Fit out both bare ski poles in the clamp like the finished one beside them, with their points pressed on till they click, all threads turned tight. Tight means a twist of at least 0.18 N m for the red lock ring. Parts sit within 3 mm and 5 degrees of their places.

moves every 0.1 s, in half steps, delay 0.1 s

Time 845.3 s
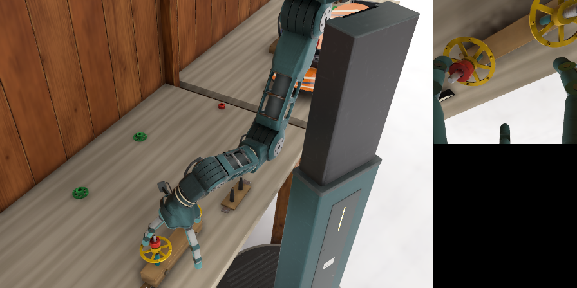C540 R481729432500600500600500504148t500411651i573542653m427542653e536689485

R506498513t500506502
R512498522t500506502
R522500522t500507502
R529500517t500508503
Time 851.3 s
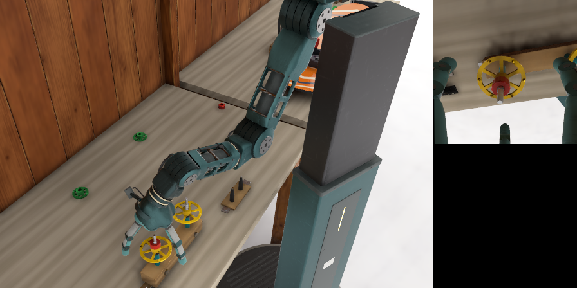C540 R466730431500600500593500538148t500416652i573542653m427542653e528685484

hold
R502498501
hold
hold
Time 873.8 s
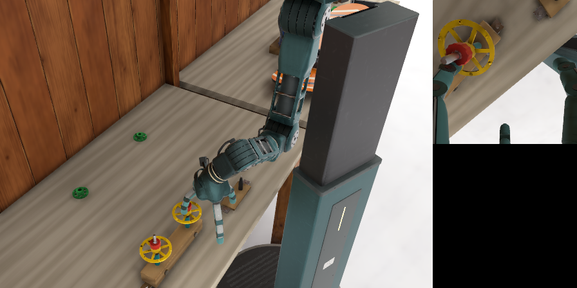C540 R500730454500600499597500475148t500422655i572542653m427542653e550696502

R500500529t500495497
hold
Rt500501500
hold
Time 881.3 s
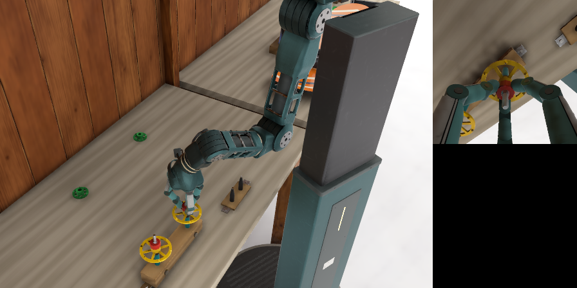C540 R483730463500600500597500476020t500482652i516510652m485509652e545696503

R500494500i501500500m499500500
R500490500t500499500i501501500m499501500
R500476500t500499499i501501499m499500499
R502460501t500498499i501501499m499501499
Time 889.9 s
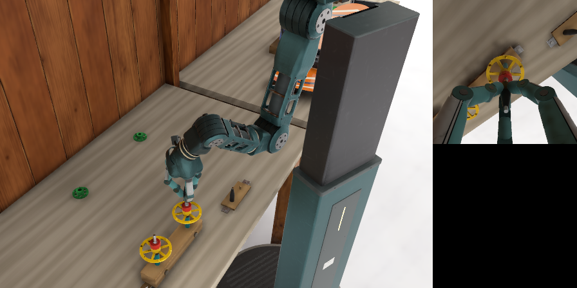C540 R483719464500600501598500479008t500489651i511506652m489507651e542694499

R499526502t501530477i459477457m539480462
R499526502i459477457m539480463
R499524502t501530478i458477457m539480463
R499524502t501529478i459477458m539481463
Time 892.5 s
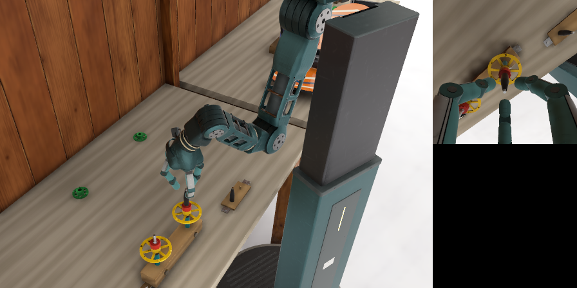C540 R484712465500600500598500479038t500473652i524514652m476514652e540694497

R546514547
R552534559
R557548562
R562558563
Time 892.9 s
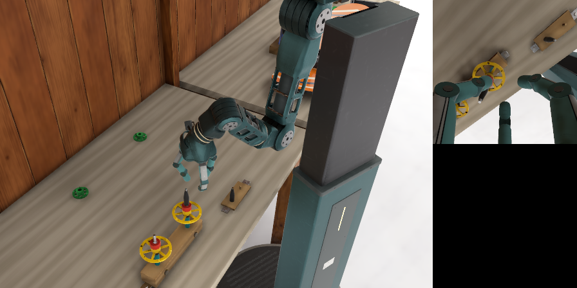C540 R493714474500600500598500479044t500470652i526515653m474515652e549696506

R564564562500498500500
R563568561
R559568559
R552562551
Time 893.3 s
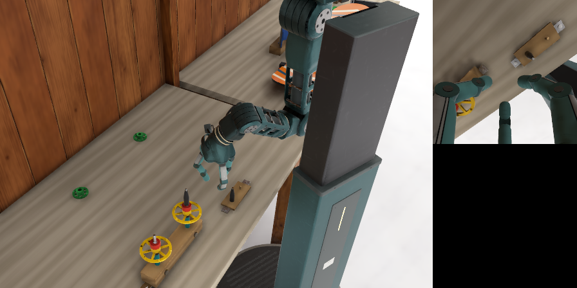C540 R506727487500600500598500479044t500470652i526515653m474515652e568696524

R545554544500498500500
R531538530
R519524518
R507512507
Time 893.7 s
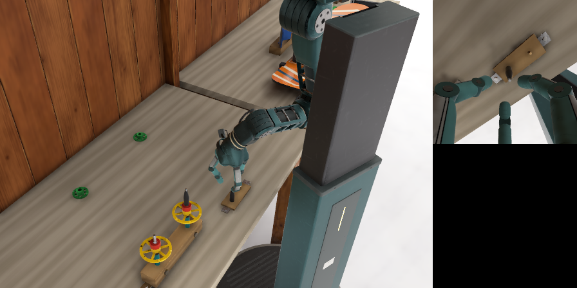C540 R516739496500600500598500480044t500470652i526515653m474515652e582691536

hold
R500500500
hold
R500500500t500502500i497498500m502499500
R500510500t500504500i495497500m504498500
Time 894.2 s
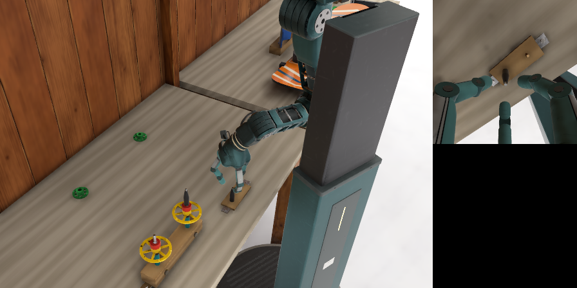C540 R517740497500600500598500480044t500470652i526515653m474515652e583690538

R500524500t500504500m504498500
R500538500t500504500i495497500m504497500
R501546498t500504500i495497500m504497500
R501546498t500504500i495497500m504497500
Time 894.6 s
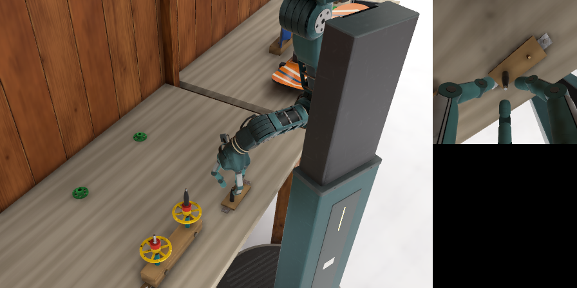C540 R517745497500600500598500480035t500474652i522512653m477513652e583690538

R500542500t500504500i495497500m504497500
R500530500t500504500i495497500m504497500
R500518500t500504500i495497500m504497500
Rt500504500i495497500m505497500
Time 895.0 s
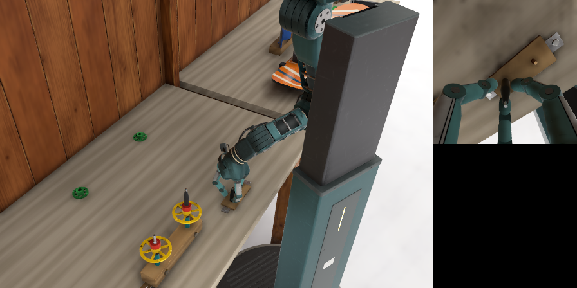C540 R517754497500600500598500480024t500479652i516509653m482510653e583690538

Rt500504501i495497500m505497500
Rt500504501i495497500m505497500
R500500500t500505500i499500499m505497500
Rt500506500m500500499
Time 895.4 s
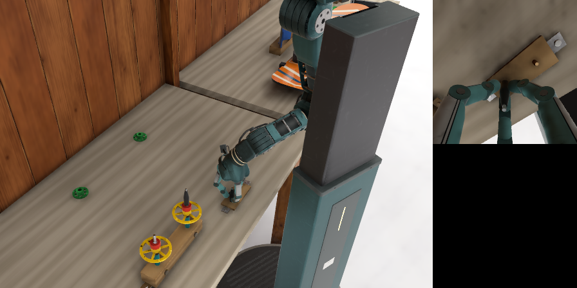C540 R517754497500600500598500480014t500484653i512507654m487508653e583690538

Rt500502499i497498498m502499499
Rt500510494i483490491m514492491
Rt500518489i473485482m525486483
Rt500523486i469482477m530483477
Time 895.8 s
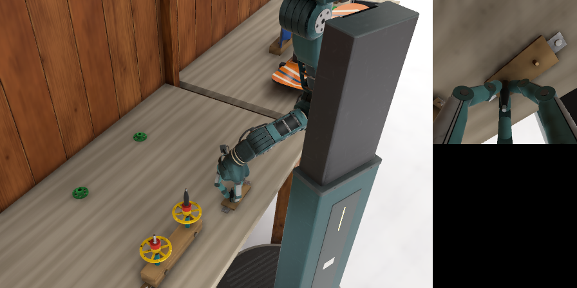C540 R517754497500600500598500480011t500486653i512507653m488507653e583690538

hold
R500496500t500523485i469483476m530483477
R498482499t500524485
R496466495i469482475
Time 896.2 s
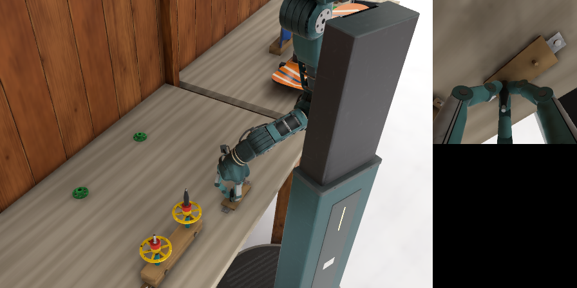C540 R517754497500600500598500480008t500487652i510506652m489506652e583690538

R492450468t500525485m530483476
R488440439501498498500t500526484i468482474m531482475
R480432410
R474430394500498500500
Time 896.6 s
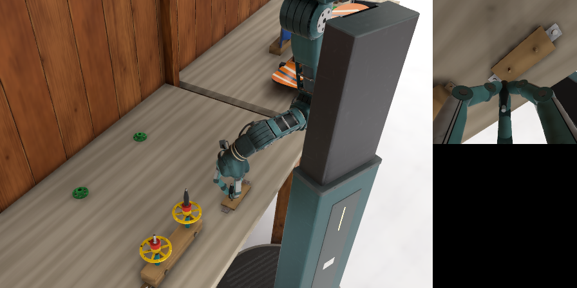C540 R516744491500600500598500481008t500487652i510506652m489506652e577693536

R469434388500498500500
R463438389
R451440393501498498500
R439442397
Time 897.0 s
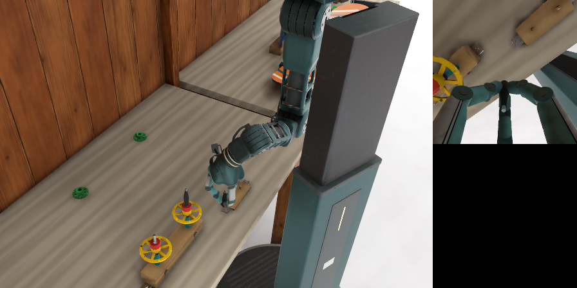C540 R509730468500600501598501482008t500487652i510506652m489506652e559697517

R423448406498498499500
R409454413
R399460424
R392464431
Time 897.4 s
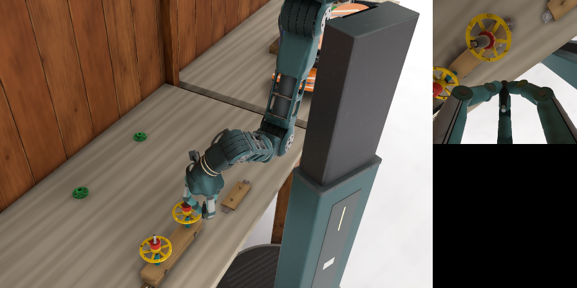C540 R494719447501600501599499483008t500487652i510506652m489506652e543693492

R393468441
R398474447
R422482462
R451488477
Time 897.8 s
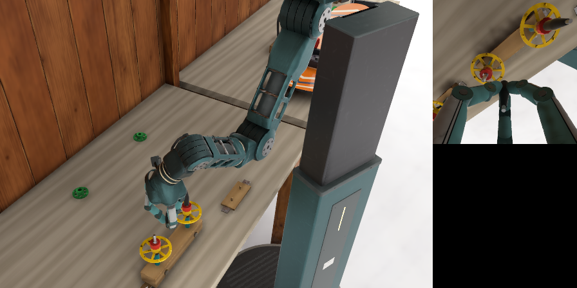C540 R471712434501600501599499483008t500487652i510506652m489506652e527682477

R478494490
R494498498
hold
hold
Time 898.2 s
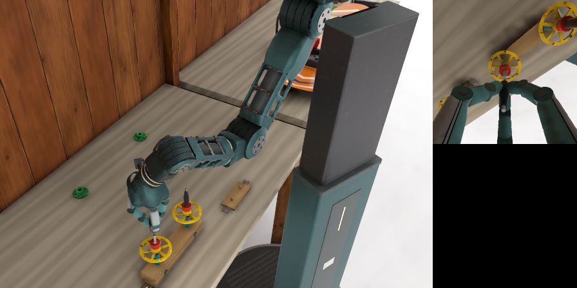C540 R465711431501600500599499483008t500487652i510506652m489506652e522678474

hold
hold
R502516501
R502530501
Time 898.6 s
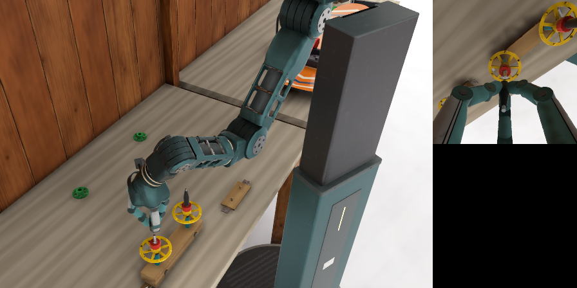C540 R465711431500600500599500483008t500487652i510506652m489506652e522678474

R503532502
R502526501
R500524500
R500518500
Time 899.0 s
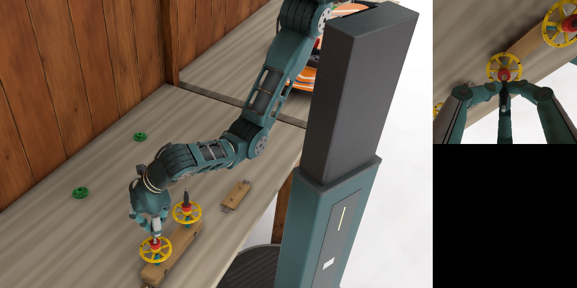C540 R465717431500600500599500483008t500487652i510506652m489506652e524679475

R500510500
hold
hold
hold
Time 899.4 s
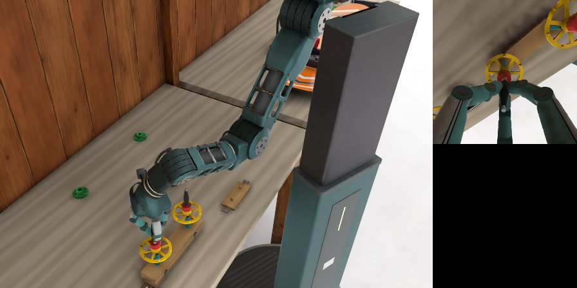C540 R465719431500600500599500483008t500487652i510506652m489506652e524680476

R500512500t500534475i461477462m538478463
R500524500t500535473i459476459m540477460
R500528500i459476458
R500522500t500536472
R500524500
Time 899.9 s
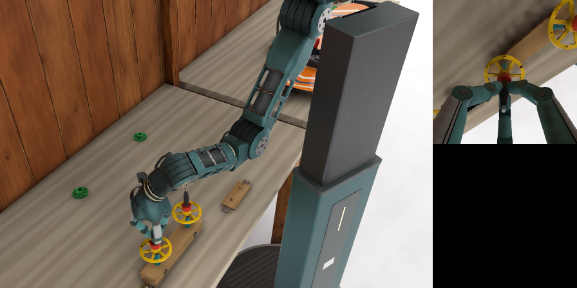C540 R465723431500600500599500483007t500487652i510506652m490506651e524680476

R500530500
R500532500t500535474i458476456m540477458
R500532500
hold
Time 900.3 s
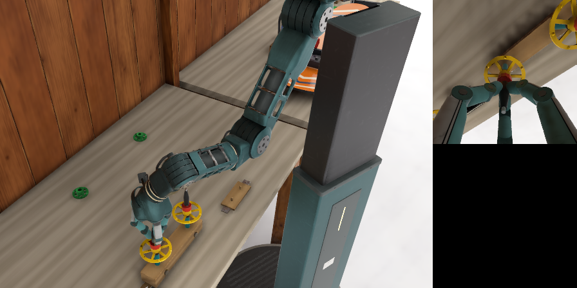C540 R465723431499600499599501483007t500487651i510506652m490506651e524680476

hold
R500520500
R500510500
R498504499
R500498500
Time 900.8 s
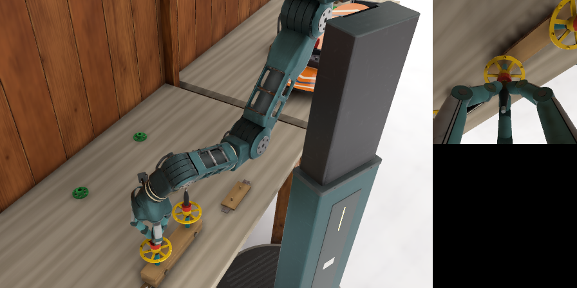C540 R465723431500600500599500483007t500487651i510506652m490506651e525681476

R500498500
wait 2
Rt500519489i475486482m524486483
Rt500501500i499500500m501500500
Rt500499500i501500500m499500500
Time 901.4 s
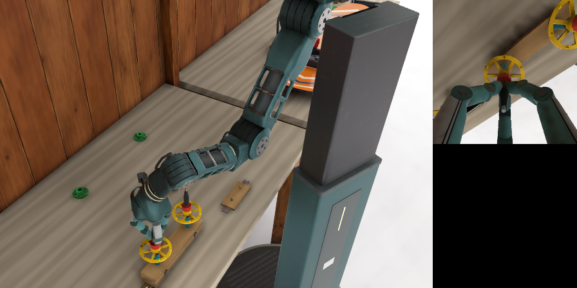C540 R465723431500600500599500483008t500486652i510506652m490506652e525681476

R498496499t500499500i501501500
R500482500500494500500t500499499i501500499m499500499
R500466500500484500500t500498499i501501499m499501499
R500448500500476500500t500491500i509505499m492504500
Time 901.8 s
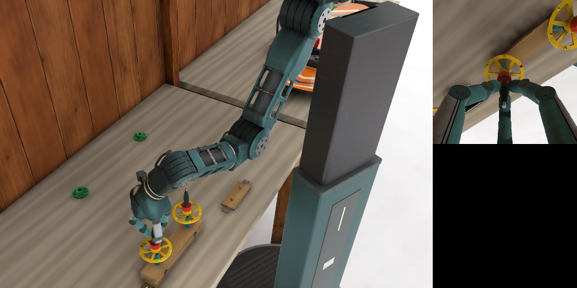C540 R465720431500600500599500487013t500484652i513507653m488507652e524680476

R503440499500470500500t500486501i514508500m487507501
R514436490500464500500t500482501i517510500m484509501
R525440481500462500500t500482500i517510500m483510500
R539448473500464500500t500485500i514508500m485509500
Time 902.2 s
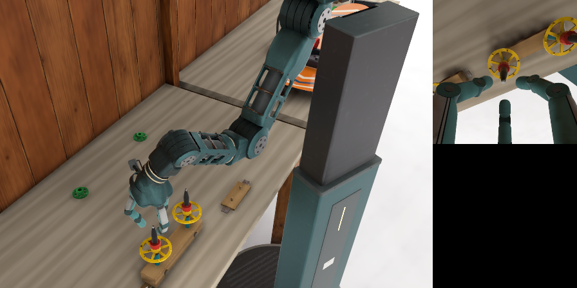C540 R467707430500600500599500510044t500468653i526515652m475514652e523680476

R549458473500468500500t500492500m490506500
R545470479500478500500
R532484488501486498500t500499500
R516494494
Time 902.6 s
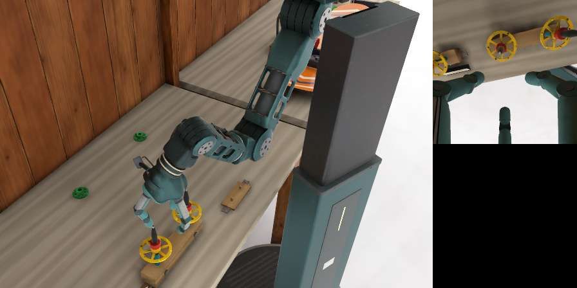C540 R476699425499600500595501530069t500457653i537521652m463521652e526679473

R504498498
hold
hold
hold
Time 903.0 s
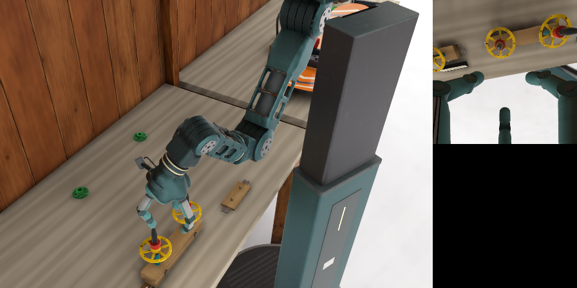C540 R477699424500600501595500532070t500457653i537522652m463521652e526679473

hold
hold
hold
hold
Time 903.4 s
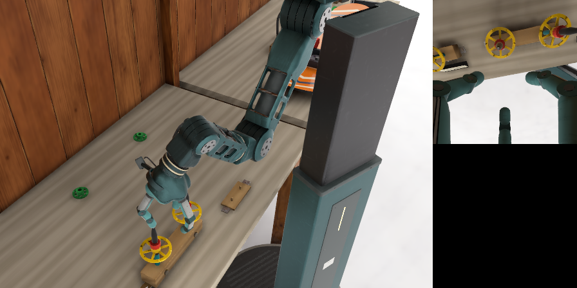C540 R477699424500600500595500531070t500457653i537522652m463521652e526679473

hold
hold
hold
hold
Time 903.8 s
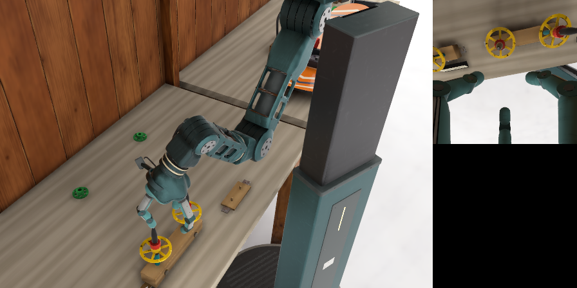C540 R477699424500600500595500531070t500457653i537522652m463521652e526679473

done
